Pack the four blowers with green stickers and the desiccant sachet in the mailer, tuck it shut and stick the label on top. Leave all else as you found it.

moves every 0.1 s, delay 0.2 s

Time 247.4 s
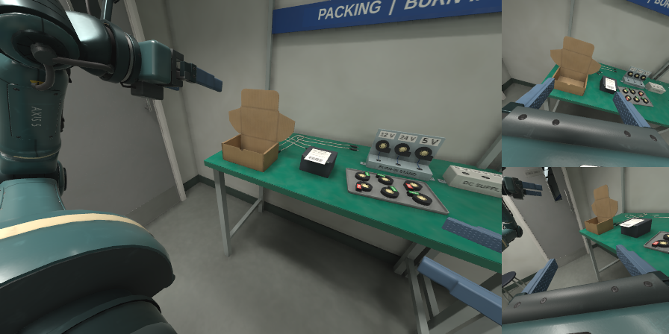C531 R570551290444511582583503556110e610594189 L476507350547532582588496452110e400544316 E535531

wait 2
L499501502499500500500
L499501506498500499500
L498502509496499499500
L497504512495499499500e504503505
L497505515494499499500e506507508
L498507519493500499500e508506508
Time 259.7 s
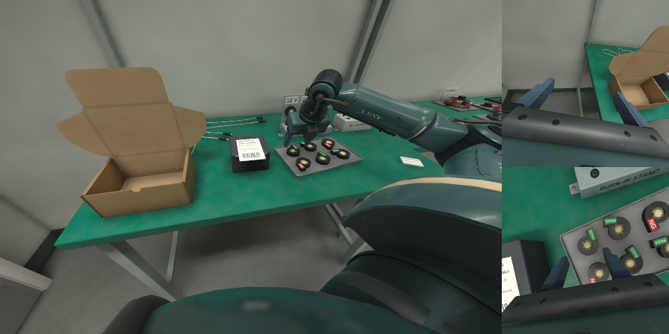C541 R542576375493592539599500516064e608544316 L366534301505550586600500494110e377538187 E469540

R501500500
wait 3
R501503504501498500500
R503508507501497500500
R502514510500496500500
R500519511500497500500
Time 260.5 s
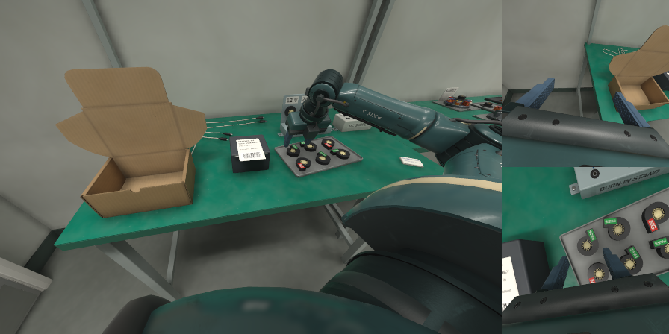C541 R542576376493592539599500517064e608543316 L366534301505550586600500494110e377538187 E469540

R499519510500498500500
R499517507
R499512505
R499509504500500500496
hold
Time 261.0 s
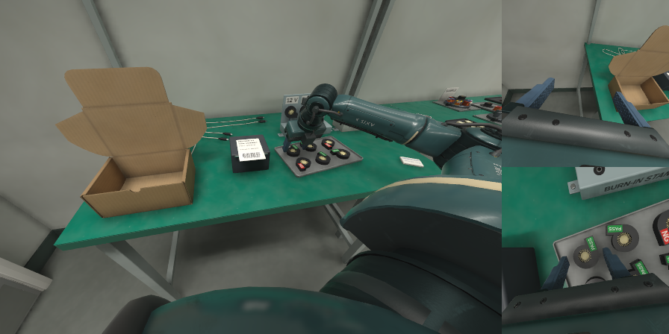C541 R543585381491592539598500521064e608545316 L366534301505550586600500494110e377538187 E469540

R500502501500500500496
R500500500500500500496
R500500500500500500496
R499500500500500500496
R500500500500500500496
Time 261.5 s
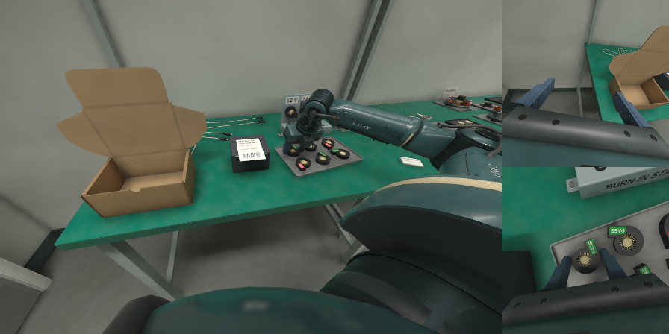C541 R542588382491592539598500521056e607546317 L366534301505550586600500494110e377538187 E469540

R500500500500500500496
R500500500500500500496
hold
R500500500500500500496
hold
R500498500
R500492500
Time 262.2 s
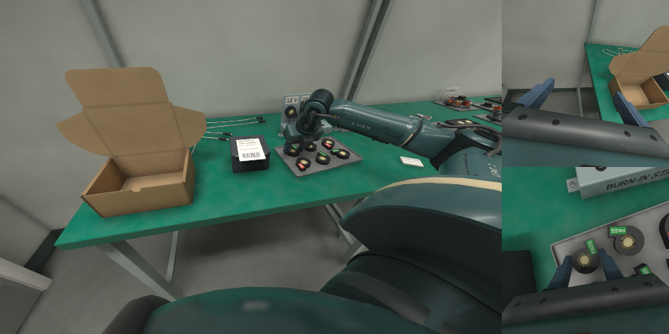C541 R542588382491592539598500522049e607546317 L366534301505550586600500494110e377538187 E469540

R499483499
R494473496500498500500
R486467491500496500500
R473472482500493500500
R463480475500489500500
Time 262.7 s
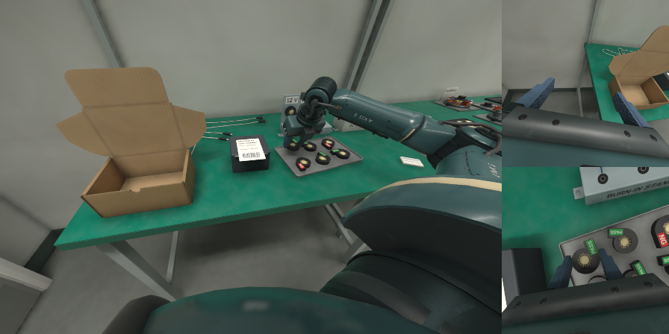C541 R540579381490592539597500523049e606546318 L366534301505550586600500494110e377538187 E469540

R458485472500487500500
R457485470500487500500
R457484470500488500500
R457485471500488500500e468502521
R456486472500487500500e467498520
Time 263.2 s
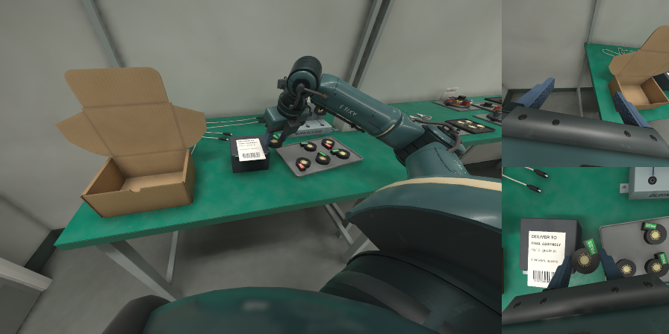C541 R520568366483592536590500543049e596549326 L366534301505550586600500494110e377538187 E469540

R456487473500487500500e464493519
R454490475499487500500e465486517 L500501500
R452492478499487500500e464484515
R450494481500487501500
R449497483500487501500
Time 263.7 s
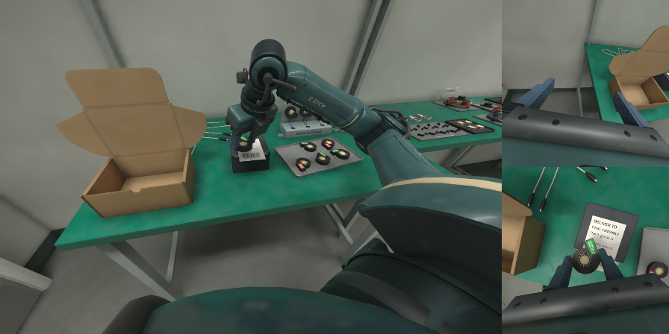C541 R495562351475592531577500564049e577547337 L366535301505550586600500494110e377539186 E469540

R449499486500487500500
R448500489500488500500
R447501490500488501500
R448502490500488501500
R447502491501487501500
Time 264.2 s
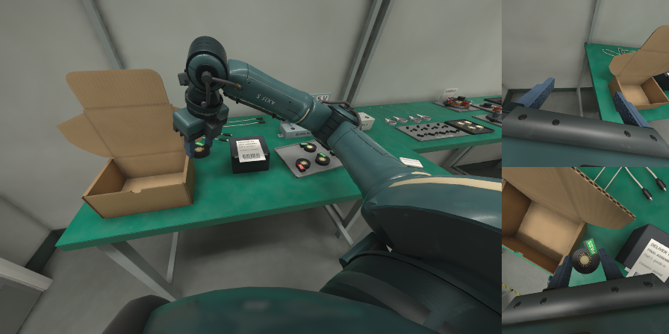C541 R467561343469592523560500580049e552544342 L366535301505550586600500494110e377539186 E469540

R447503491500487501500
R447503490500487501500
R449502491500488501500
R452502492501489501500
R456502493501490501500
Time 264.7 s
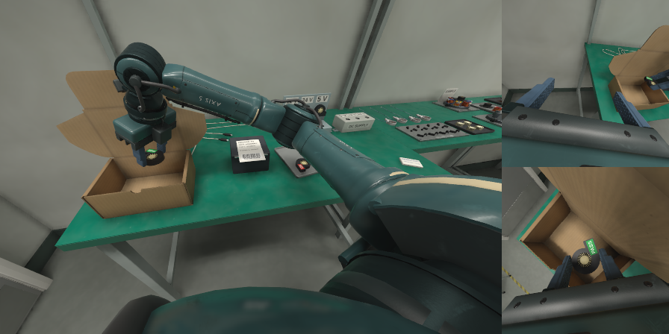C541 R437562337464592515538500592049e528542339 L366535301505550586600500494110e377539186 E469540

R466501494500492501500
R478501496500495500500
R490500499500497500500
hold
R500500501
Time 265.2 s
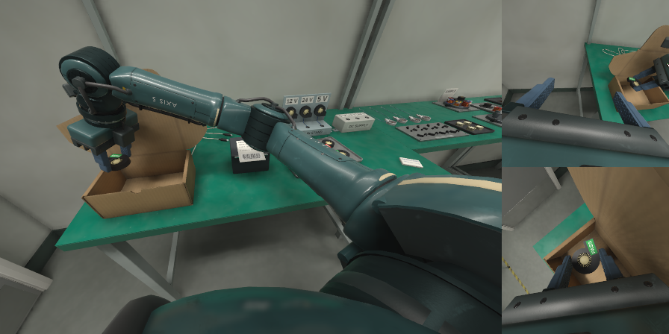C541 R419563334462592510524500597049e511539332 L366535301505550586600500494110e377539186 E469540

hold
hold
hold
R500507500
R499515500
R498524500
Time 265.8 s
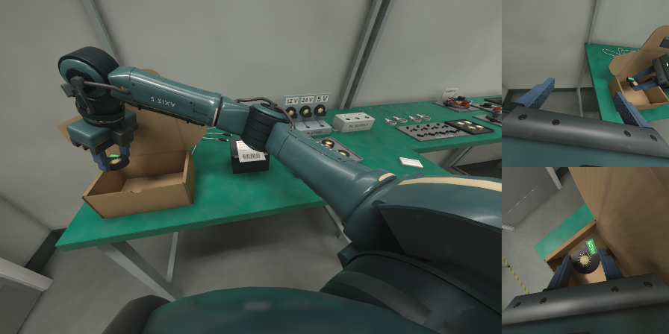C541 R419563334461592509524500597049e510539332 L366535301505550586600500494110e377539186 E469540

R499531500
R499535500
R500534500
R500527500
R500520500
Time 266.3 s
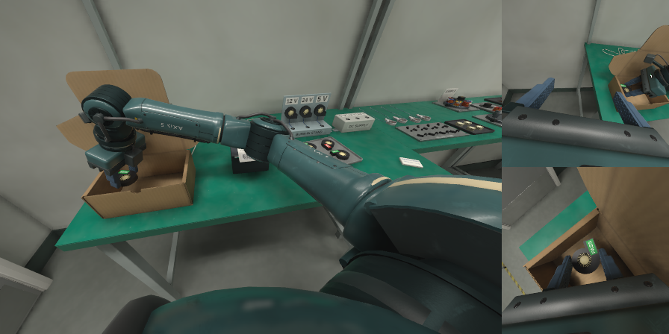C541 R418579334462592509524500597049e511547332 L366535301505550586600500494110e377539186 E469540

R500514500
R500510500500500501511
R501506499
R500503499500500500500
hold
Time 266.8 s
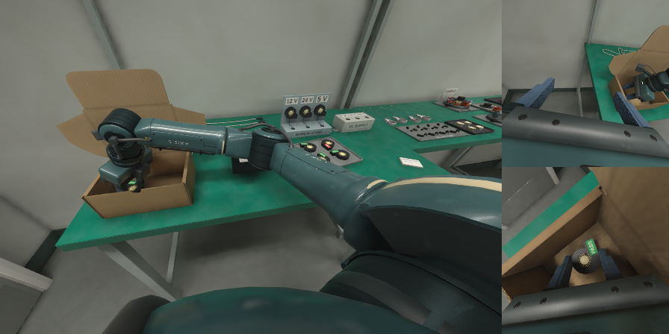C541 R418588334461592510524500597054e513552332 L366535301505550586600500494110e377539186 E469540

hold
hold
R500491500
R500482500
R500471500
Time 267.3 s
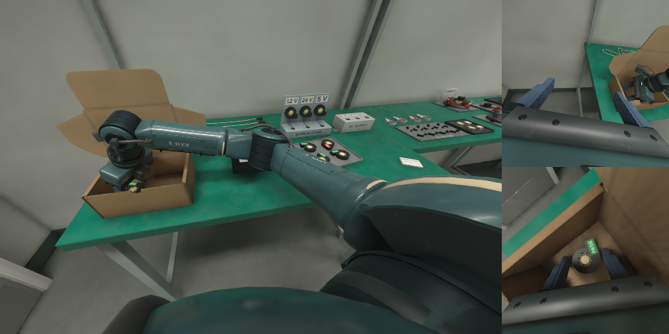C541 R418588334461592510524500597060e513553332 L366535301505550586600500494110e377539186 E469540

R501462501
R501453501
R505453501500502500503
R520464504500506500500
R537479507500509500500e526497514
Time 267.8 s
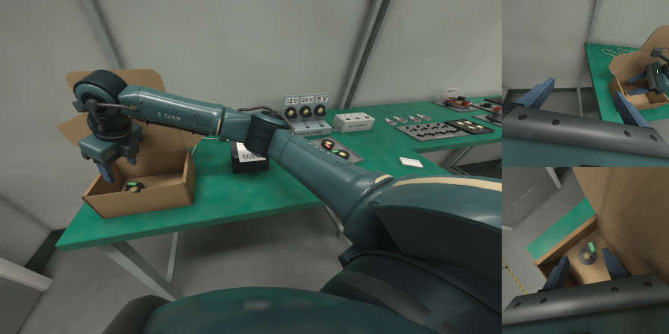C541 R419568334461592510524500597060e511543332 L366535301505550586600500494110e377539186 E469540

R548492509500512500500
R551500509499513499500
R552503509499514499500
R553504509500514499500
R552504510500513500500
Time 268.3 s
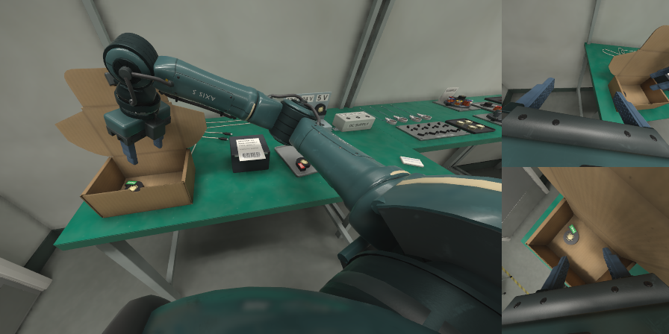C541 R441559338464592517543500590063e526540339 L366534301505550586600500494110e377538187 E469540

R552505510499513500500
R553505510499514499500
R552505510500514499500
R552506510500513499500
R552507511499513499500
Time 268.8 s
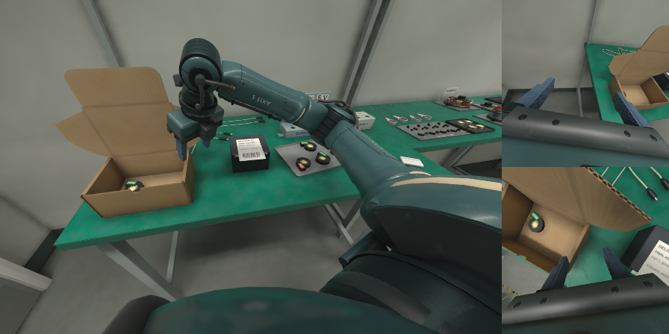C541 R469561344469592526564500577063e550543342 L366534301505550586600500494110e377538187 E469540

R552507511499514500500
R551507511500513500500
R551508511500513499500
R551508512499514499500
R550508512499513499500
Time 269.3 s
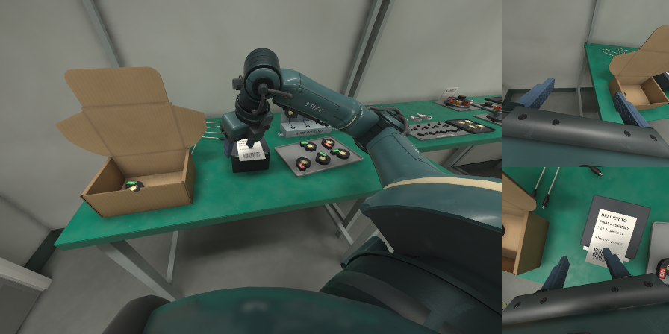C541 R498565350476592532581500558063e576545338 L366534301505550586600500494110e377538187 E469540

R550508511500513500500
R551508511500513500500
R551507511500513499500
R552507511500514499500
R551508511500514500500
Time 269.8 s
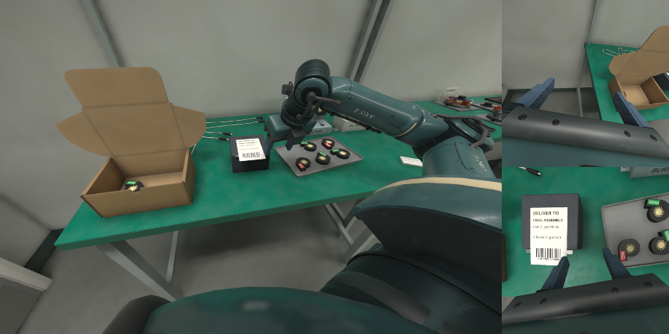C541 R526569356485592537593501536063e601543323 L366534301505550586600500494110e377538187 E469540

R551508511499513500500
R550507511499513500500
R547507510500512499500
R543507509500511499500
R532505507500508500500
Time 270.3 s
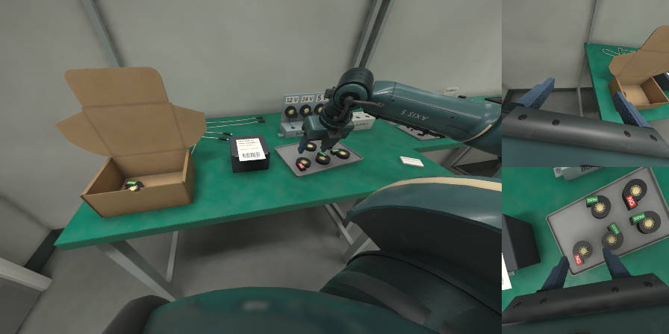C541 R554573362495592538599501511063e618535303 L366534301505550586600500494110e377538187 E469540

R521503505500506500500
R511502502
hold
hold
hold
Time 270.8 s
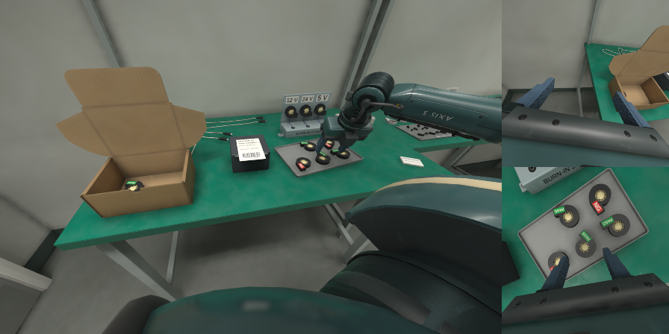C541 R567575365500592539600500500063e622530293 L366534301505550586600500494110e377538187 E469540

R499507504
R500515508
R500522510
R500524510
R500519508
R500513505500500500496
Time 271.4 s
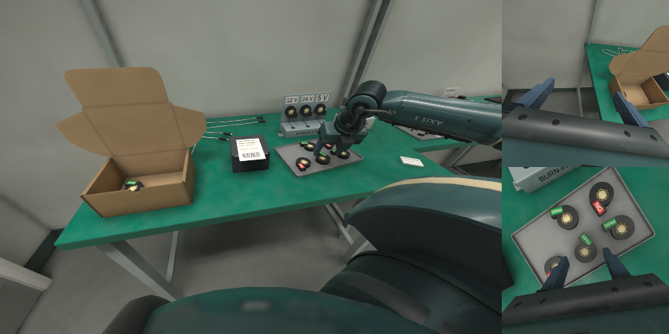C541 R566581368500592539600500500063e621530295 L366534301505550586600500494110e377538187 E469540

R500506502
R500502501500500500496
R500500500501500500496
R500500500500500500496
R500500500500500500496
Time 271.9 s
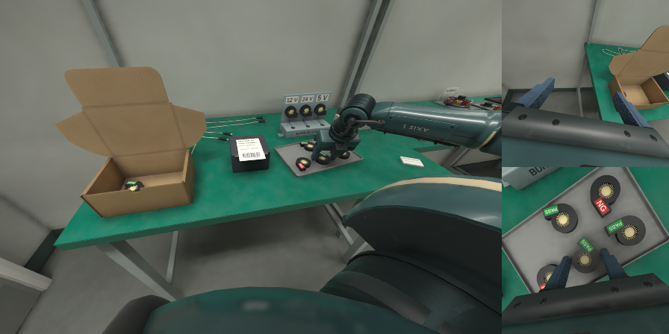C541 R566587370500592539600500500057e620531297 L366534301505550586600500494110e377538187 E469540

R500500500500500500496
R500500500500500500496
R500500500500500500496
hold
R500500500500500500496
hold
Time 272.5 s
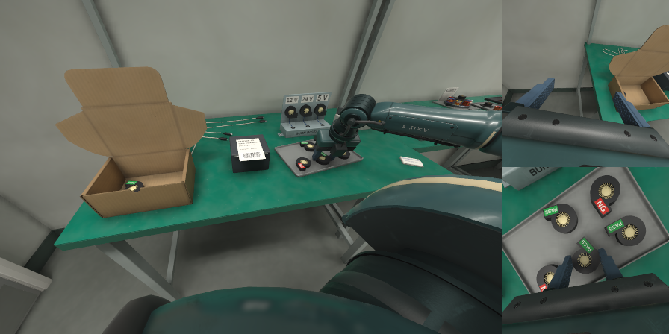C541 R566587370500592539600500500048e620531297 L366534301505550586600500494110e377538187 E469540

R500499500
R500492500
R499483500
R492474498
R482469497500499500500
R467475495500498500500
R455485492500497500500
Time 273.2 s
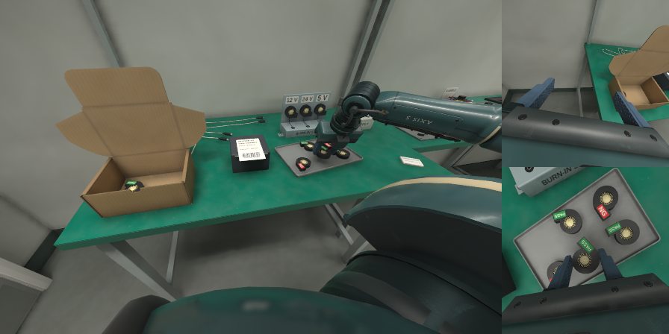C541 R564579370500592539600500500048e620531298 L366534301505550586600500494110e377538187 E469540

R449490491500497500500
R449490491500497500500e471518541
R448490490500497500500e465515540
R449490490501496500500e462512537
R449491490500496500500
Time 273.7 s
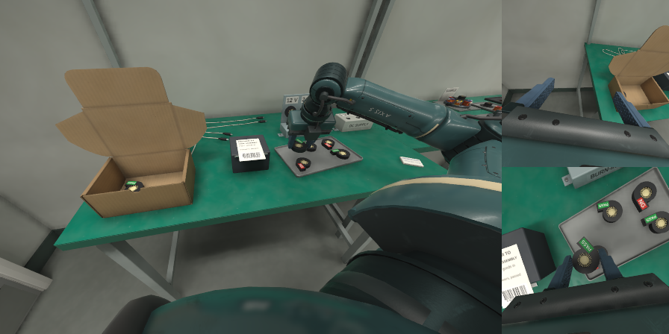C541 R539571365498592539600500505048e609541315 L366534301505550586600500494110e377539187 E469540

R449491490500497500500
R448492489500497500500e455495528
R448493489500497500500e458483523
R449493488500496501500e459478518 Le500502500
R450495488500496501500e460476513
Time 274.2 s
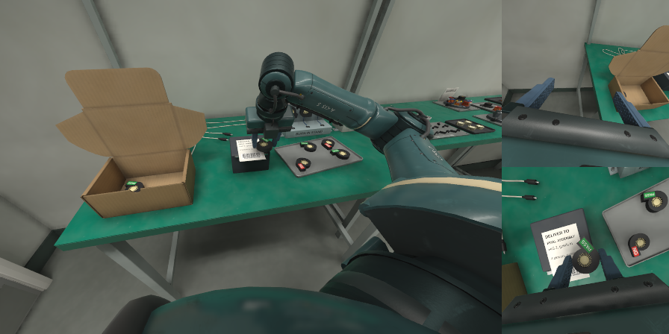C541 R510566359496592539599499512048e585545334 L366535301505550586600500494110e377539186 E469540

R450496488500497501500e458472510
R450497487500497500500e455480508 L500500500
R449497486500497500500e453484505
R449499486500497501500e453483501
R449498486500496501500
